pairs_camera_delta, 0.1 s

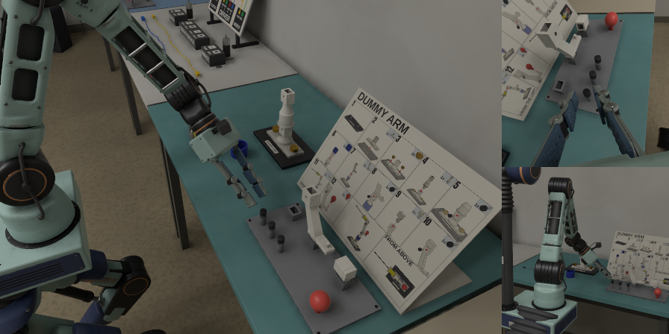R 6 62 906, 57 82 12, -60 51 -61, 30. Base. Camera 716, 0 -77 -64

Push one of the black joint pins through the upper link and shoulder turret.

position x=+0 y=+0 z=+0 rotation rx=+0.0 ry=+0.0 rz=+0.1 | base forward=+0 left=+0 turn_left=+0.0
